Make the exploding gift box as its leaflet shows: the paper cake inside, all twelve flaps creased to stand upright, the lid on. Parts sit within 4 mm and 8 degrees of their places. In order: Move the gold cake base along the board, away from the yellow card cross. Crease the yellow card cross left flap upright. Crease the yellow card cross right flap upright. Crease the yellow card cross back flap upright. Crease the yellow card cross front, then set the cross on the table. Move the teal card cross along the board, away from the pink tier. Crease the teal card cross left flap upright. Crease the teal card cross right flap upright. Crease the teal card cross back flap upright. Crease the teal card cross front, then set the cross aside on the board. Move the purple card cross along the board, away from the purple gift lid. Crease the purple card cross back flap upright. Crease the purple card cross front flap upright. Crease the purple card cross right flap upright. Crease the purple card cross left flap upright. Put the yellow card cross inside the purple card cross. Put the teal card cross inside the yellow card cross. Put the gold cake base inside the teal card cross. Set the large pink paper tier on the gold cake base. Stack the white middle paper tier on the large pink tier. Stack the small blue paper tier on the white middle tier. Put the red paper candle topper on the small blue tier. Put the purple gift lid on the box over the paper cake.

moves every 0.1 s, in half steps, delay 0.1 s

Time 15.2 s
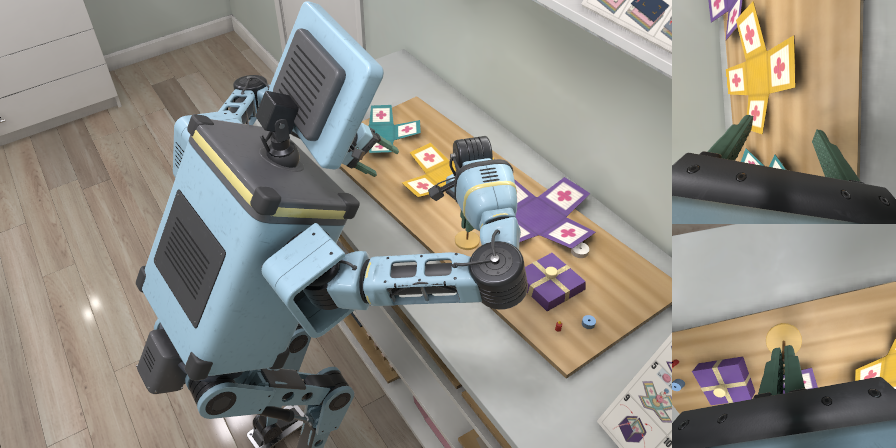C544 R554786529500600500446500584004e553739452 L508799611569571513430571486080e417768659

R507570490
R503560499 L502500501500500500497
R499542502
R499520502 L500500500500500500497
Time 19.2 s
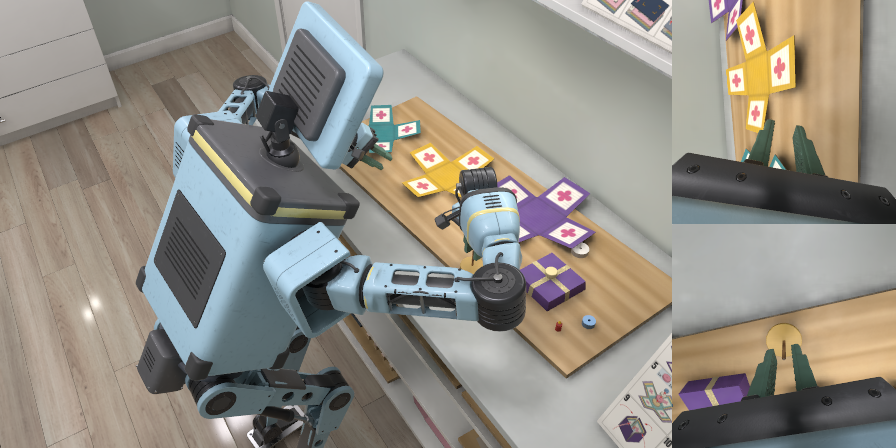C544 R556801524501600500446501584021e553746448 L508799611569571513430570487026e417768659

R500450500 L533500539500546500500e459468508
R500448500 L535500540500548500500
R500448500e497472503 L534498542500548500500
R500454500 L530500540500548500500
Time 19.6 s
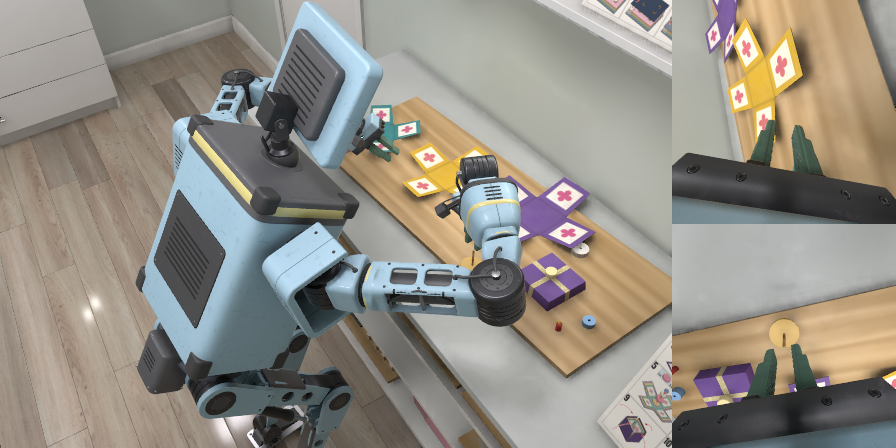C544 R556792524501600500446501584021e552742448 L514800619570571491429570509023e409763660

R500462500 L530500540501548498500
R501470498 L529502537502548501500
R500476500 L532500541502550501500e545532492
R500488500 L531500543500552500500e563540487
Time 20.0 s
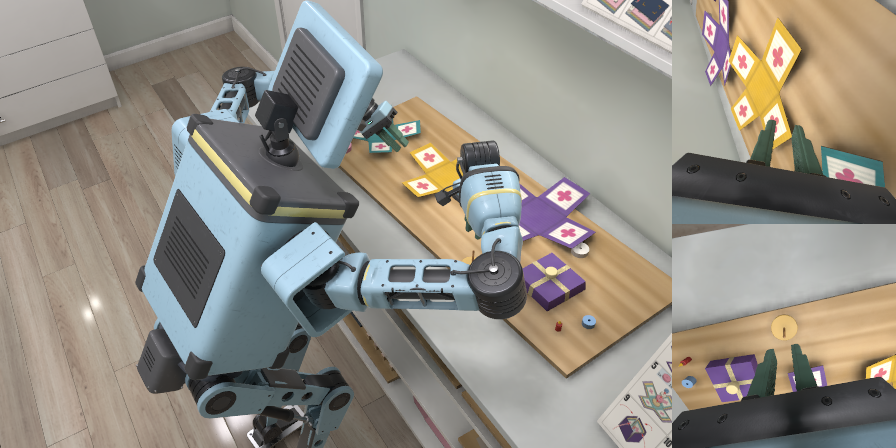C544 R556783524500600500446500584021e552738448 L521800628562571467437570533023e412763660

L530504545500554500500
L530500545501552498500
L527502541501548498500
L517502530500534500500
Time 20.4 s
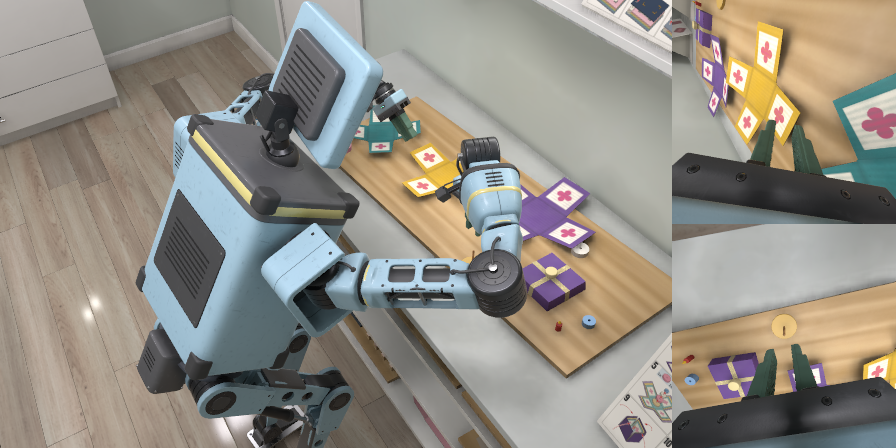C544 R556781525500600500446500584021e552738448 L528800637545571446454571554023e427768657

L507500514502516501500
hold
hold
L502504501
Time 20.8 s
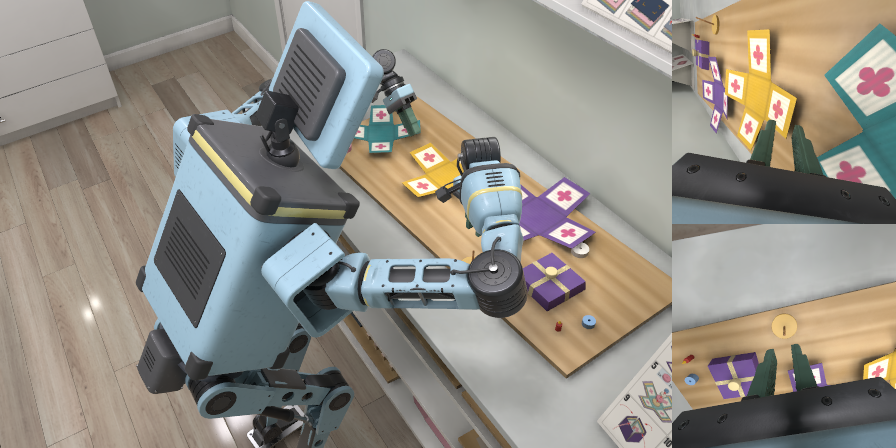C544 R556781524500600500446500584021e552738448 L530800641536571439464571561023e437768653

L506518492
L512532483
L515540476
L519540473
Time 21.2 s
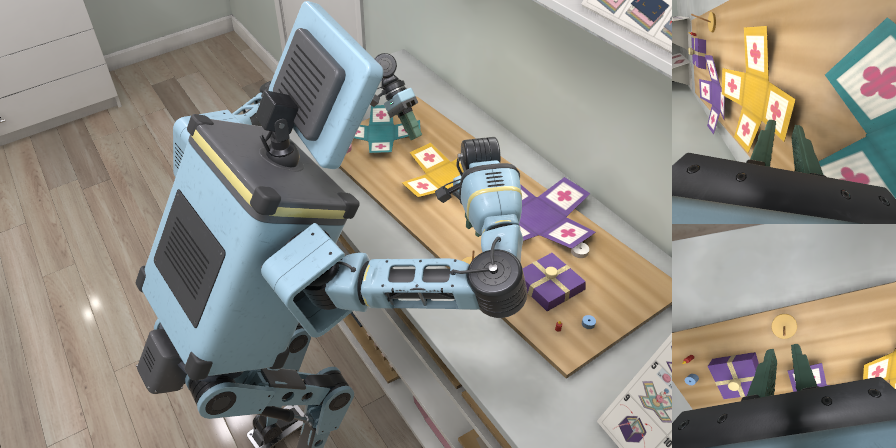C544 R556781524500600500446500584021e552738448 L531803639536571440463570561023e438769653

L517526473
L515512476
L509502484
hold
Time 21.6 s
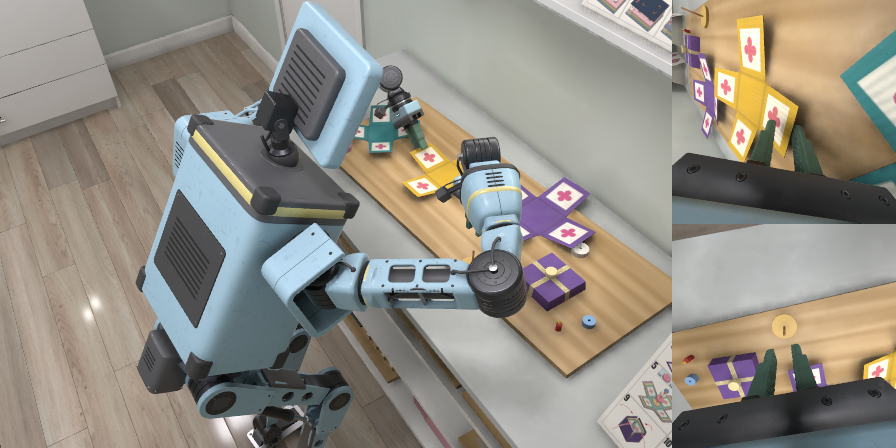C544 R556781524500600500446500584021e552738448 L535809634536571440463570561023e440773651

hold
L500500500500500500477
hold
hold
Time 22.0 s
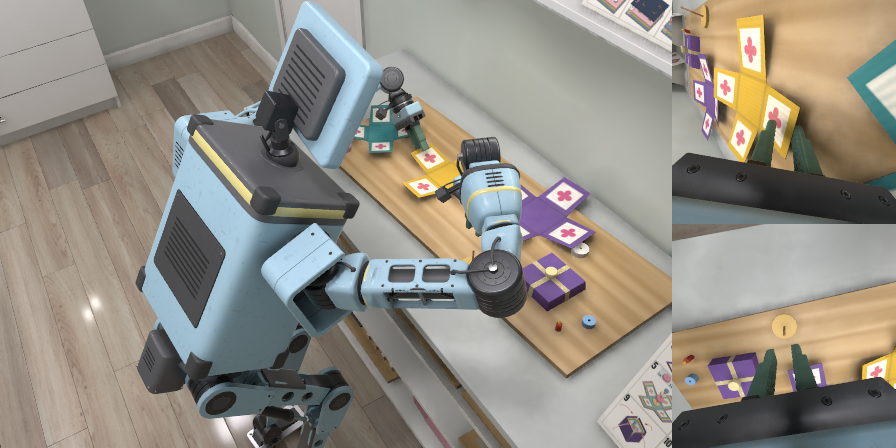C544 R556781524500600500446500584021e552738448 L535809633536571440463570561015e440773651

hold
L497504501500500500500
hold
hold
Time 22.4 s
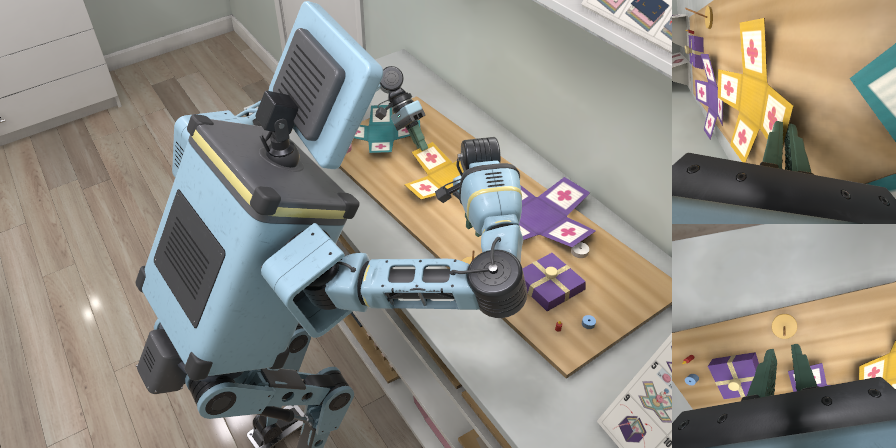C544 R556781524500600500446500584021e552738448 L535808633537570439464572560006e440773651

hold
R506512531508498506497 L499506502504500502500
R510524566517494512500 L500504500
R512534589522492519495 L502486495
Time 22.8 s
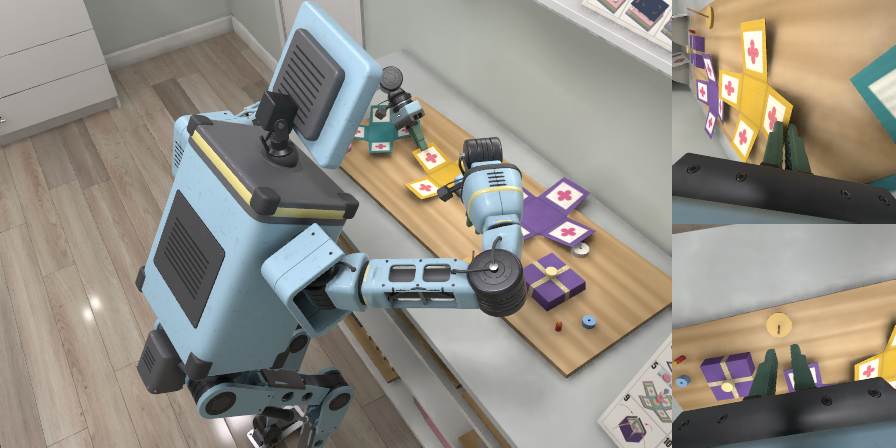C544 R557783529497600504445495583018e552739449 L535808633537570439463572559006e440773651

R515536601526492521493e515526555 L505468489504502502500
R515536606528492521500e513530559 L500458476509512504500e515466500
R515536608528492520497e511538562 L490460465516524507500
R515536606528492520500e509544568 L482472457523540508500
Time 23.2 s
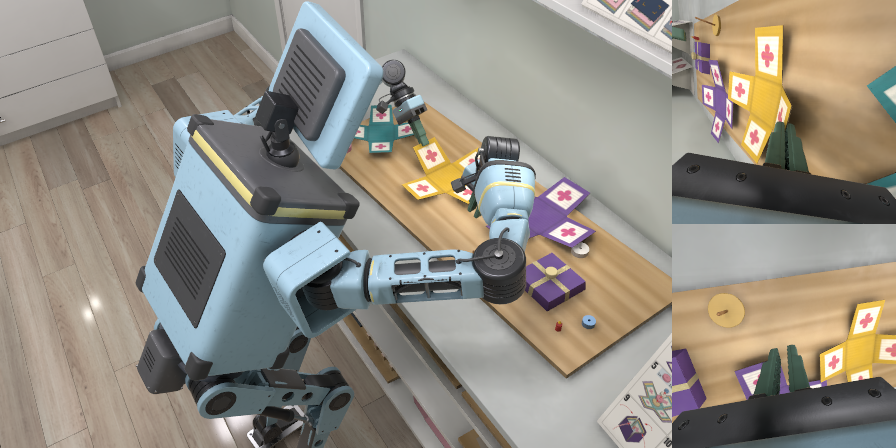C544 R560791550482596521443472577006e555744461 L536801629533572439466569563001e442769651

R515536606529492522500e504546572 L481486454524552509500
R517536607529492522500 L486492454521558507500
R516536604528492520494 L489496456518562504500
R515532593525494518500 L493500462510562502500
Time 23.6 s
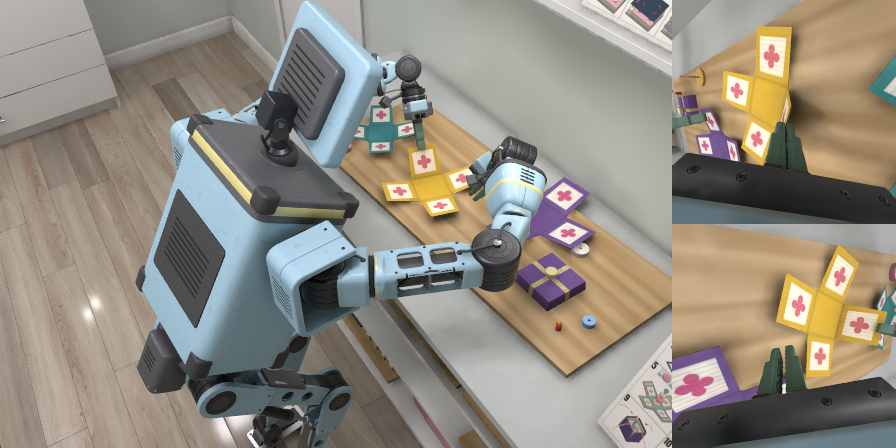C544 R564799573465586539445448565000e556754477 L532797620507582443491557582000e451762647

R512524576522496514500 L495504467504554502500
R506514545514498508500 L497504479502534501500
R501504516
hold
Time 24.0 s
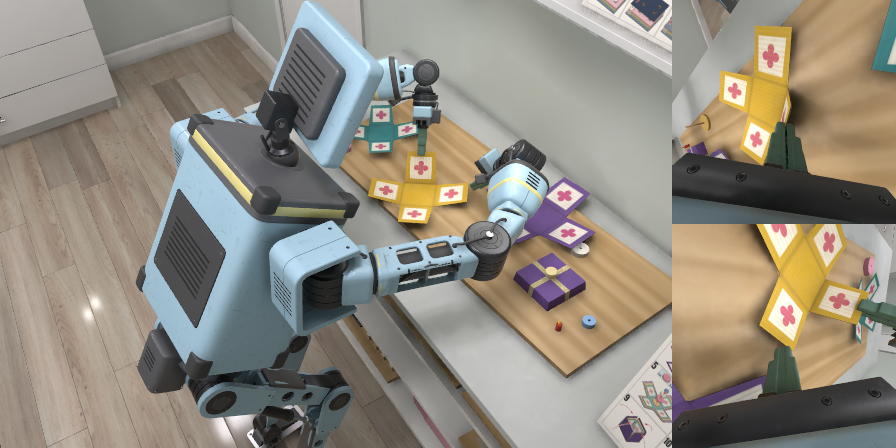C544 R565804586457577547448436556000e554762491 L532797614488584447518555582000e462759638

hold
R501516498 L491500505498498486500
R501532498 L486494507495498473500
R499540497 L489496506497498479500
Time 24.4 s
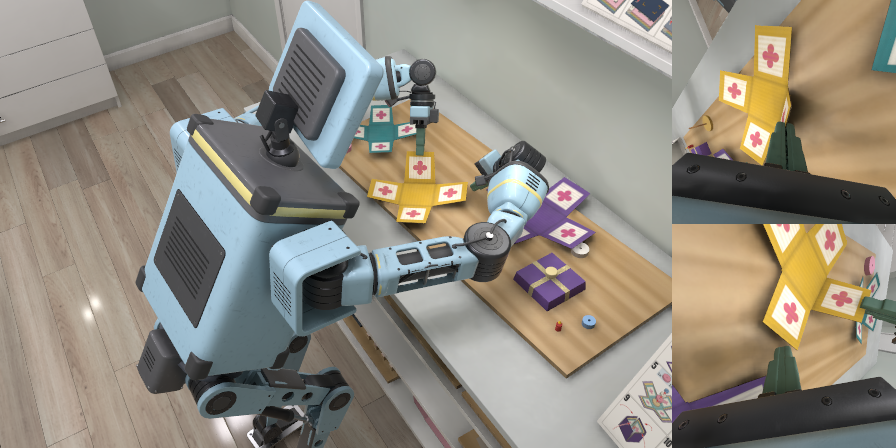C544 R565806586457577548448436556000e554763491 L531797614494584446522554581000e460760640

R496536498
R479524502 L500502500501500498500
R462502507 L502504501501500503500
R459474508 L509508500503500512500
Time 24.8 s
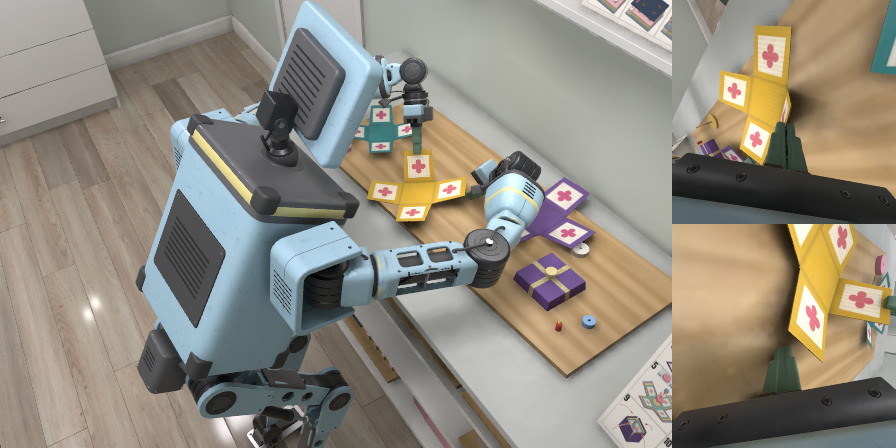C544 R562812586457577548448436556000e553767490 L529796614499583445525554580000e454762644

R466456507 L514512498506498525500
R463452509 L512510497506498520500
R454458510e505472494
R445468510
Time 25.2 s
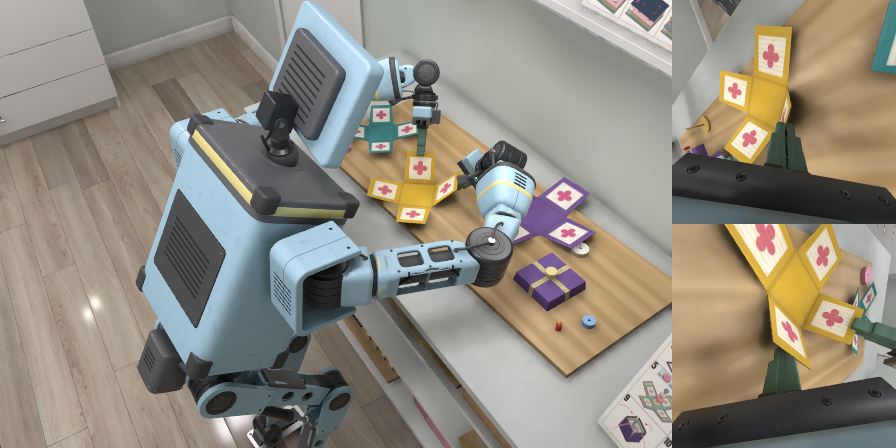C544 R554803588457577548448436556000e554764488 L532797614487584447518555582000e462760638

R440480510
R440494512
R440508512
R441524513
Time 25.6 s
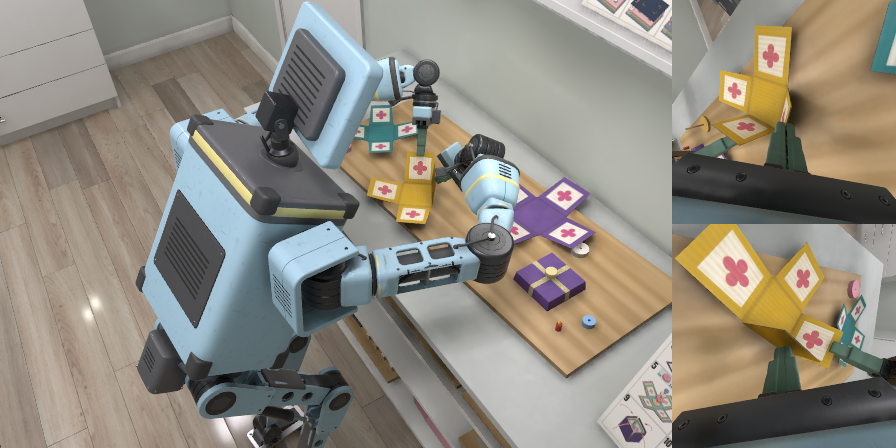C544 R541800590457577548448436556000e555760488 L531797614487584447518555582000e462760638

R449538512
R461550509
R473552505
R486534502
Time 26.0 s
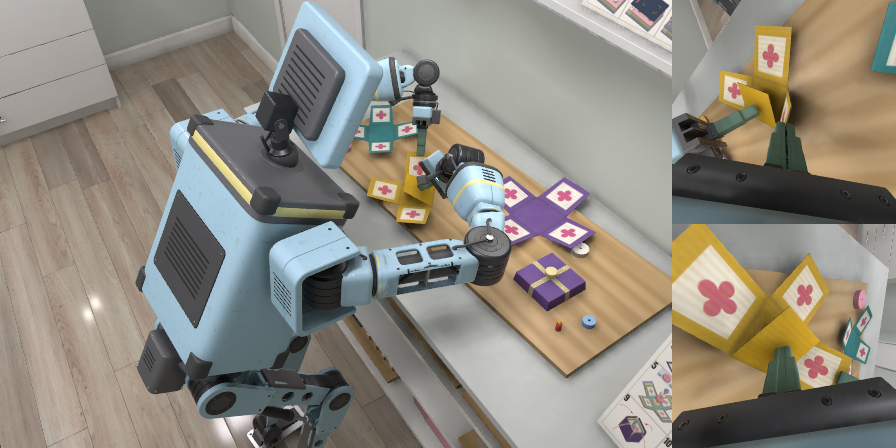C544 R531808593457577548448436556000e554764489 L531797614487584447518555582000e462760638

R495512502500498500500
hold
hold
hold
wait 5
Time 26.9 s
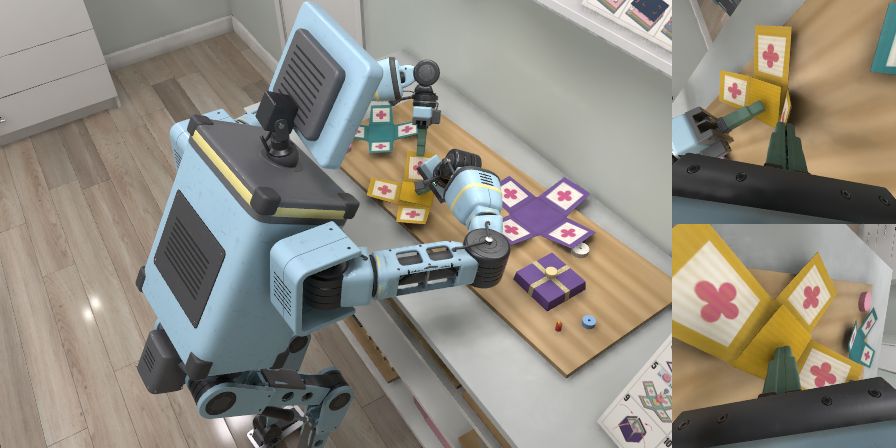C544 R530811593457577547447436556000e554766490 L531797614487584447517555582000e463760638

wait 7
R497498501
R486470502
R473438505
R471418506e503448508
R474424504
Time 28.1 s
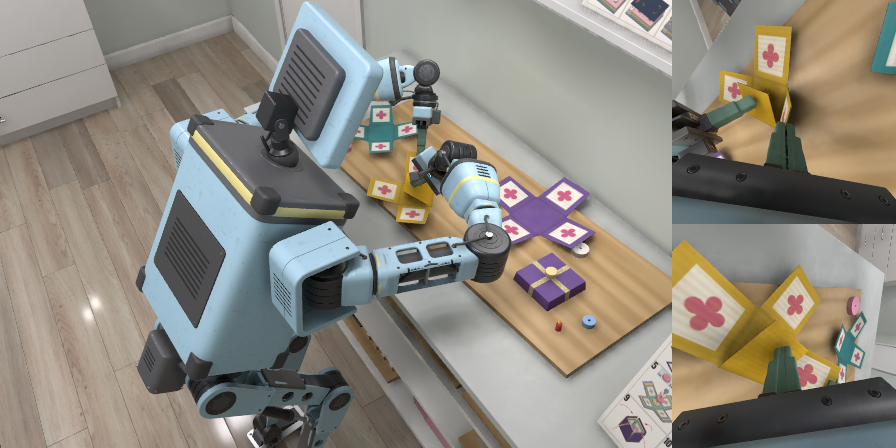C544 R526802594457577547447436556000e554763490 L531797614487584447517555582000e462760638

R500446500
R524472496
R536494492
R538506493
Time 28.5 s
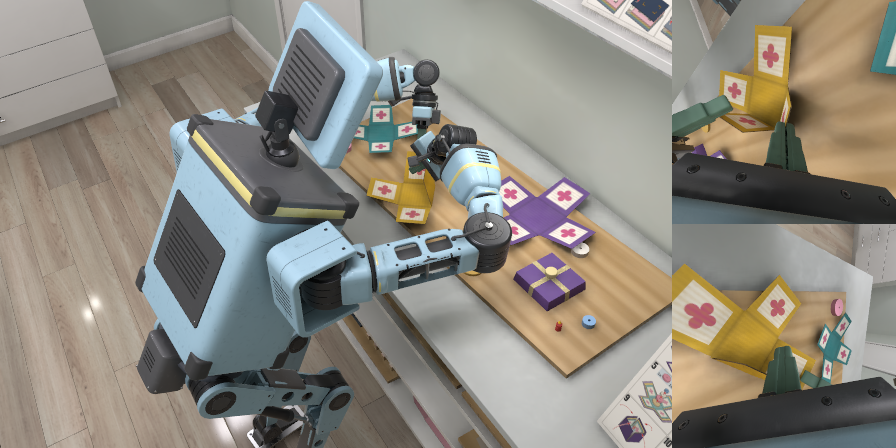C544 R527792593457577547447436556000e554756491 L531797614487584447517555582000e462760638

R548508491
R555504490
R536500492
R512498497
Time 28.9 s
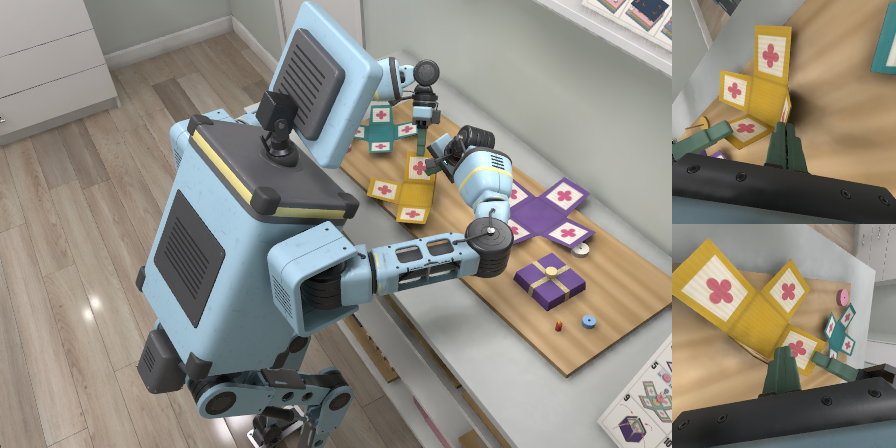C544 R538793591457577547448436556000e555757489 L531797614487584447517555582000e462760638

R496484498
R493470497 L498502499501494498500
R485472484500506500500 L485502500501474498500e451506539
R479484469500510500500 L467502500501450498500e412512568
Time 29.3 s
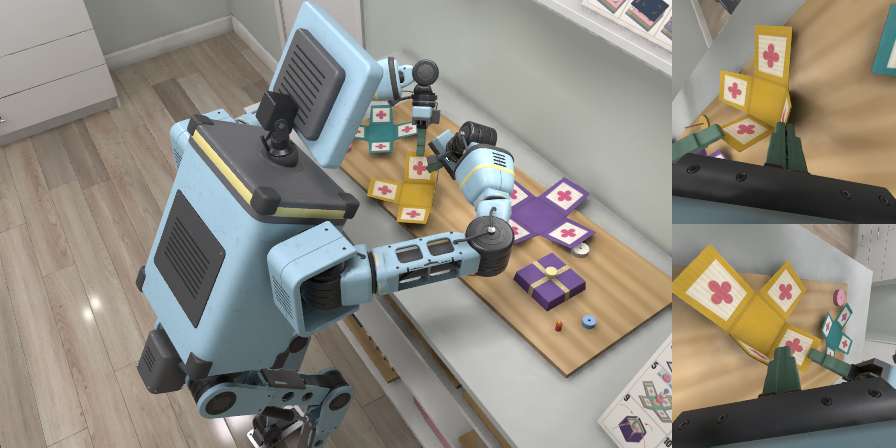C544 R537789591457577548448436556000e555756488 L531797614489584447515554583000e462760638

R475494453500512500500 L453502496501436498500
R473502444500514500500 L448500489498432499500
R472506437500516500500e504488429 L447502487498430499500
R470508436499518502500 L450500479500428500500e396494540
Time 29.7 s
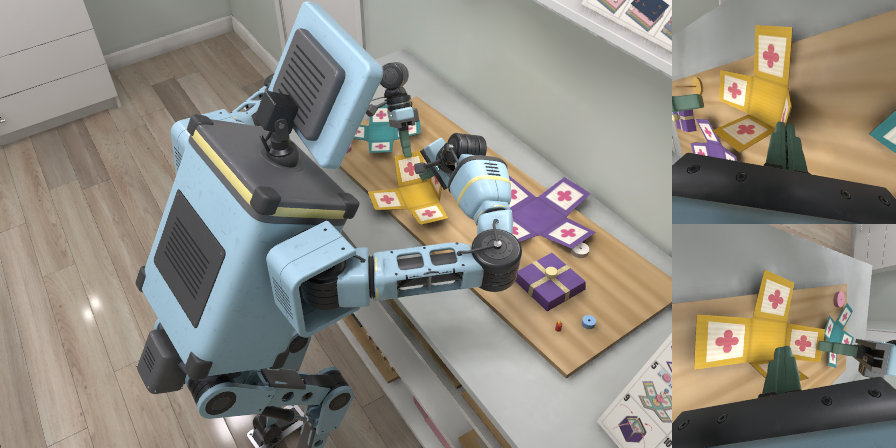C544 R532788580462577552454436561000e556754477 L521797613515584448476554581000e441763652

R468506435499518502500 L452500471500426500500e409478531
R470508436500516500500 L457502465498428499500
R473510439500516500500 L466502463498434499500
R476510443499516502500 L472502461497436501500
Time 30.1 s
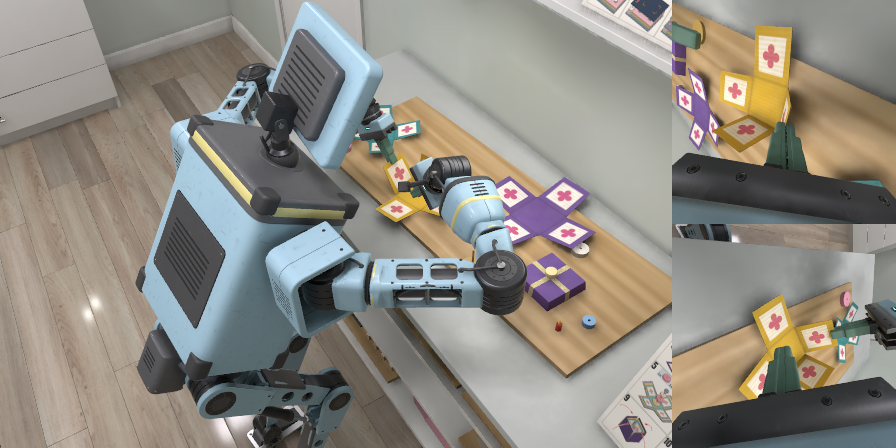C544 R525789566470577557462436567000e556752461 L511797607540584463439554557000e422760659

R478522448499514502500 L474502460497438501500e497502501
R479544455500510500500 L479504460500438500500e525524494
R483556466500508500500 L484502467500448500500e535528492
R492556483 L493502481497470501500
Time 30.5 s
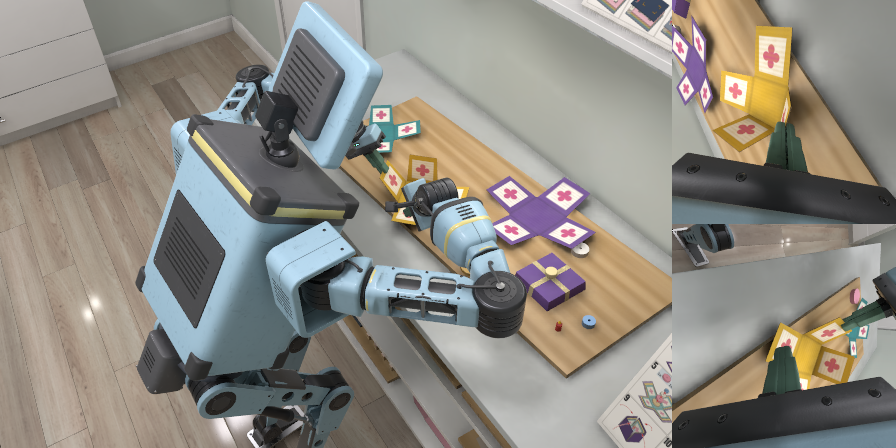C544 R520796556475577559469436570000e553754449 L506797598553584485420555525000e421761659

R500544496
R500522500
hold
R500500500
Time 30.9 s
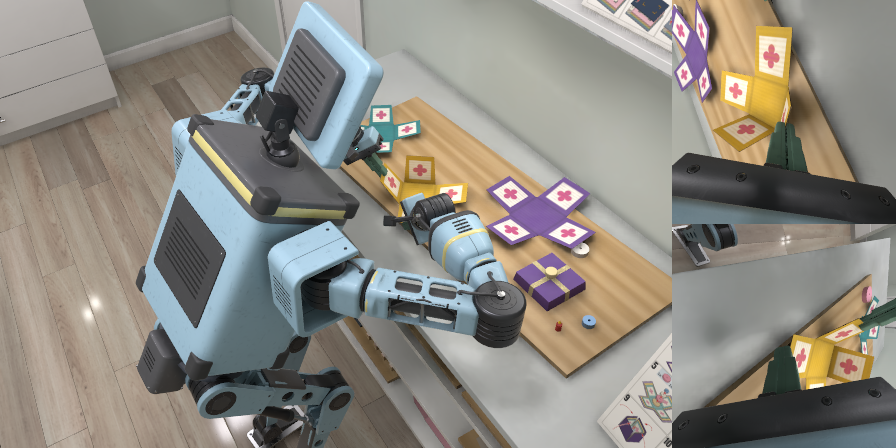C544 R520804554476577560470436571000e553758447 L506797597553584488418555518000e424763658

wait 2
R504514506 L502496510487500505500
R506530511e503508512 L503492517473500505500
R507536514 L504492515479500503500
R508532517
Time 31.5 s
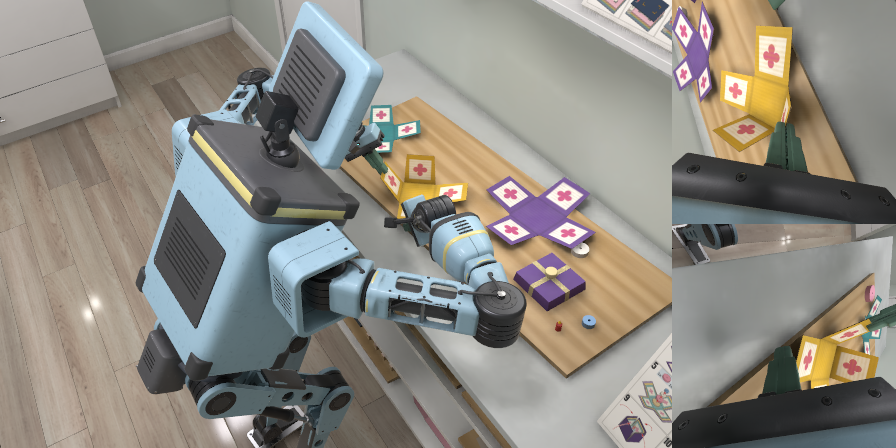C544 R520807555476577559470436571000e553759448 L506796598551583480417554512000e421763659

R511520529
R512502541 L499502497502500501500
R510476542 L497506492514500498500
R508456535 L496510485527500495500
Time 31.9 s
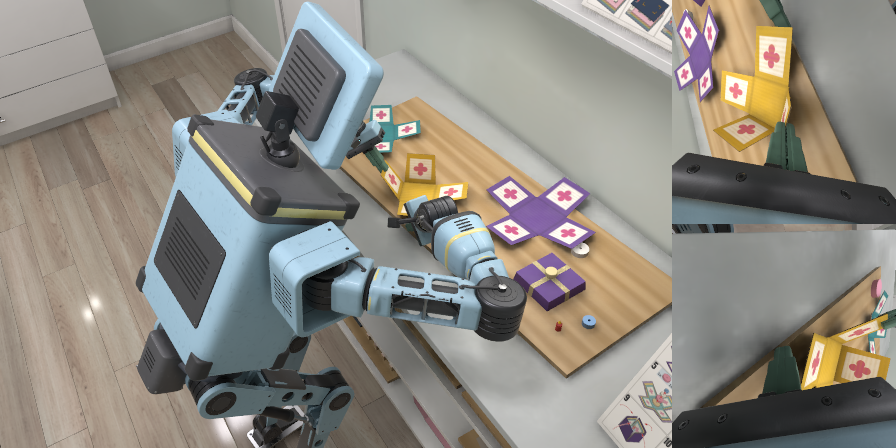C544 R522811561476577559470436571000e554761454 L506796599551583477417554511000e420764659

R508450536 L498508486521500497500
R511460544
R511470553e505480551
R513480559 L500502500500500500500
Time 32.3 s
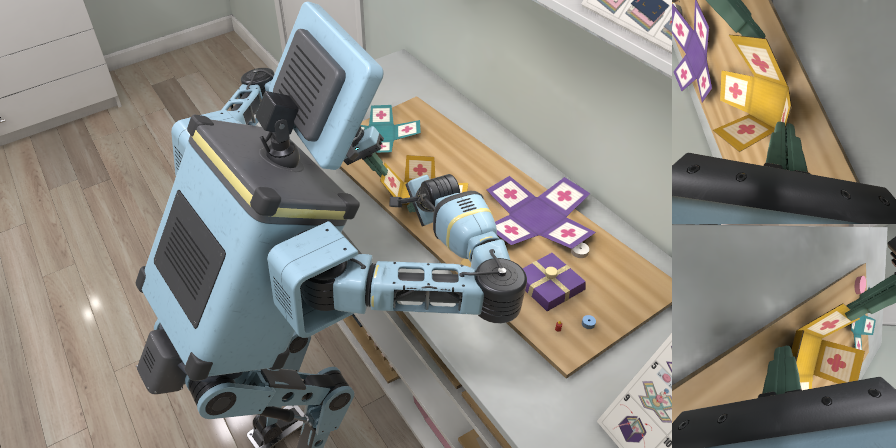C544 R524802570476577559470436571000e556757462 L506797597553584488418554518000e424763658

R514492561 L500502500
R514506561
R514524557
R512538551
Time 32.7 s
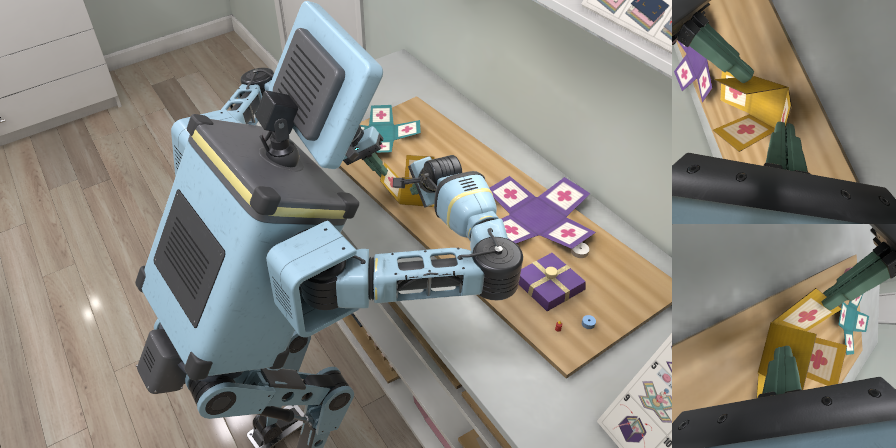C544 R527800583476577559470436571000e556756475 L506797597554584488418555518000e424763658

R509550539
R507552527
R504536515
hold
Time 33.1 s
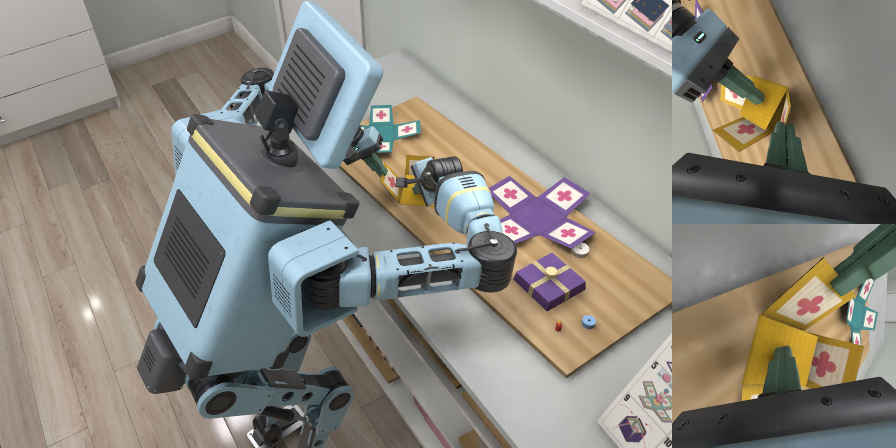C544 R529810592476577559470436571000e555762483 L506797597554584488418555518000e424763658

hold
L500502500500502500524
hold
hold
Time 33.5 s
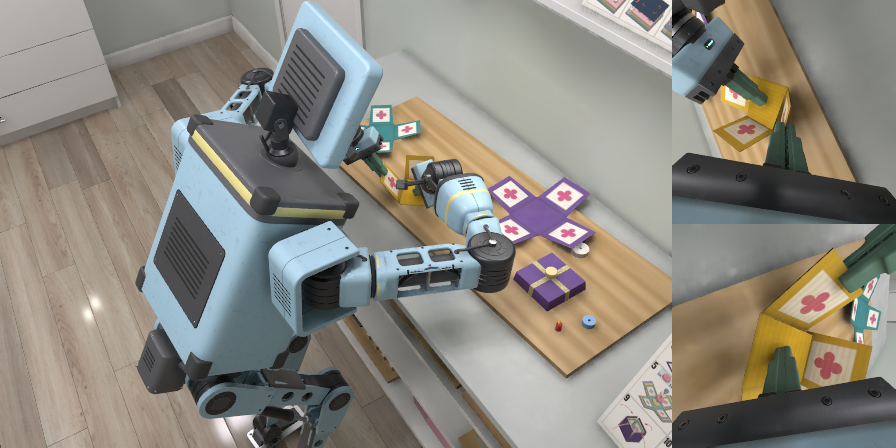C544 R529811592476577559470436571000e555763484 L506797597553584488418555518009e424763658

hold
L499496502
L492484503
L488470508504504500500
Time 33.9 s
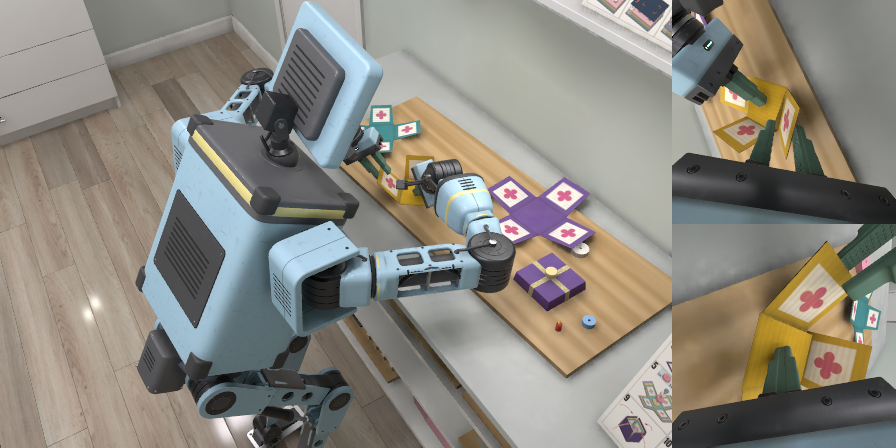C544 R529811592476577559470436570000e555763484 L505797597553584488418555518025e424763658

L496468514517522492500
L509472519531544485503
L520478523540558481500e480482506
L527480523546564477500
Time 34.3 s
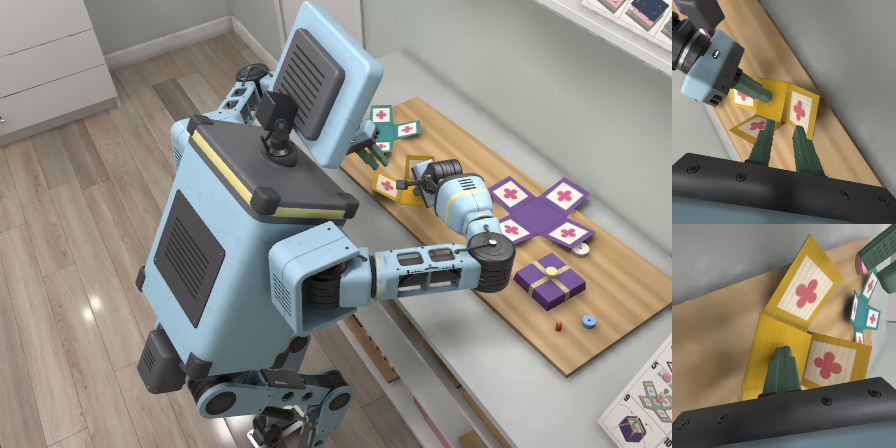C544 R529811592476577560470436570000e555763484 L505791599556582489426556538028e421760659

L530480525548566476500
L531482523548566478503
L531484523548568478500
L528486520546568477500
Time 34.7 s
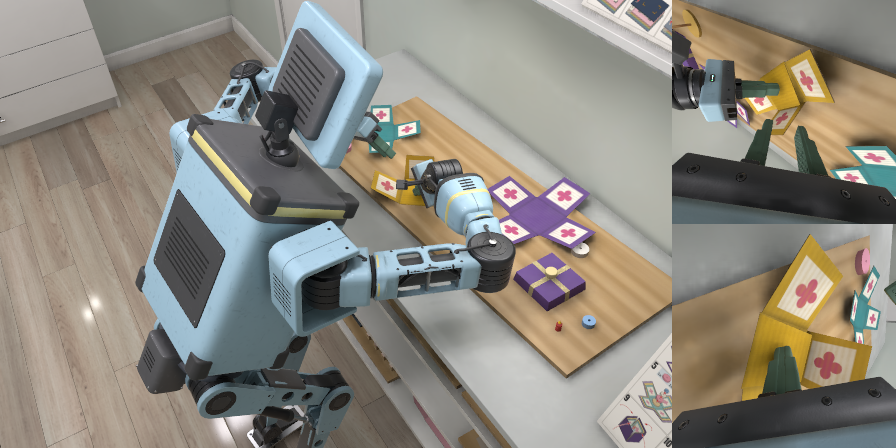C544 R529811592476577560470436570000e555763484 L511787604564576486465544583031e418757660

L527492517544564476500e491494500
L530502511540556479500e500496500
L535518505526534487500
L540534499
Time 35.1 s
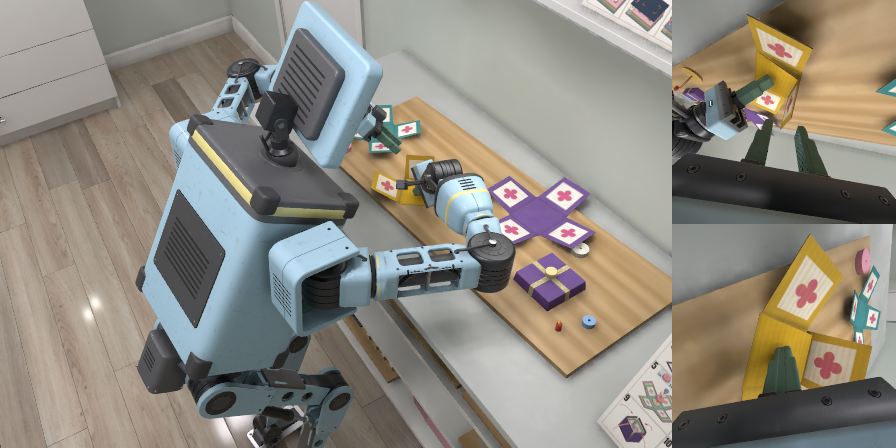C544 R529811592476577560470436570000e555763484 L517785608567571478514516598031e416757660

L538542493
L532538493500500500500
L518522495
L505508498500500500470
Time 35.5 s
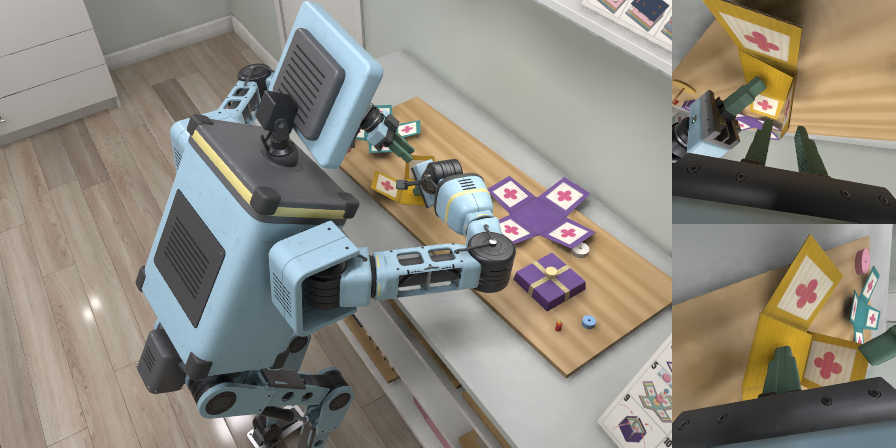C544 R529811592476577560470436570000e555763484 L525793607567570477520512597031e423761659

hold
hold
hold
hold
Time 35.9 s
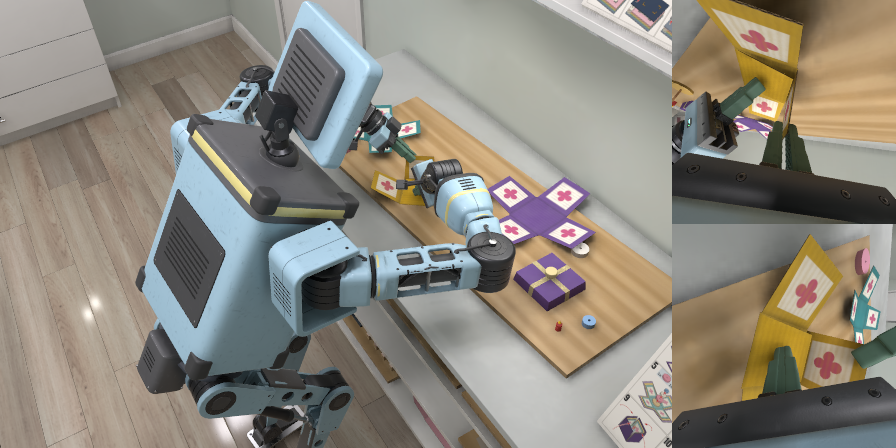C544 R529811592476577560470436570000e555763484 L526794607567570477520512597002e424761659

hold
R502496501
R503468512
R504436524e499460526
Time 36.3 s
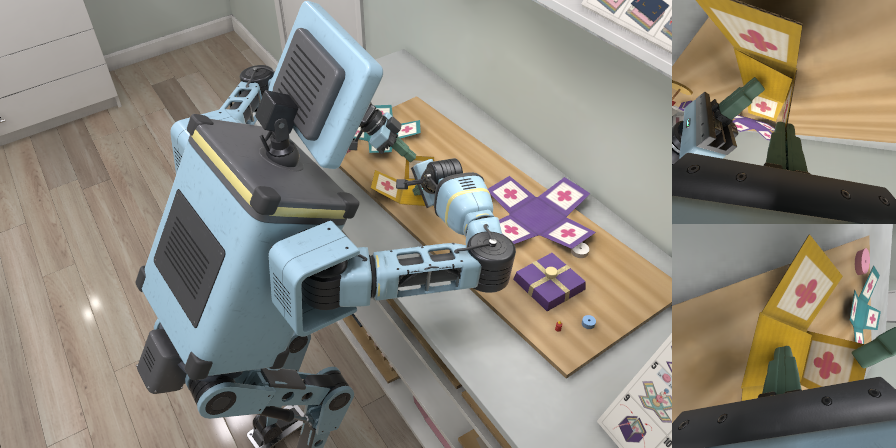C544 R529810593476577559470436571000e555763484 L526794607568570478520512597000e424761659

R504420530
R504422526
R497444501
R495472473
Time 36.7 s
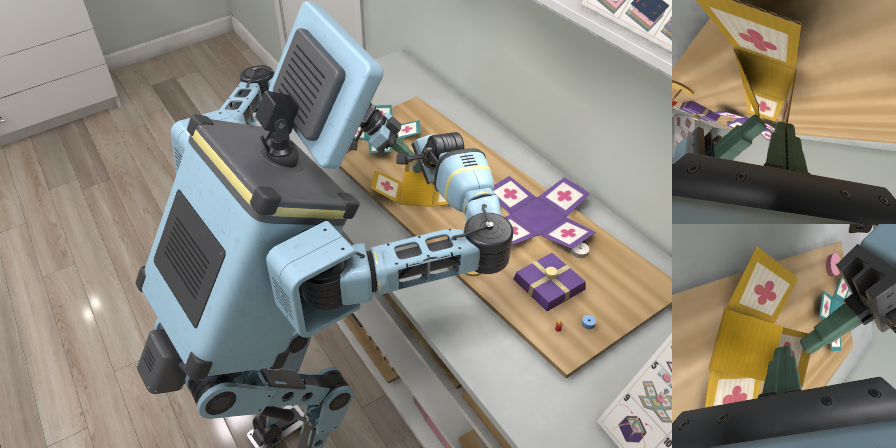C544 R530794598476577560470436570000e555754489 L526794607567570477520512597000e424761659

R494494464
R493506466
R493510468
R493504466
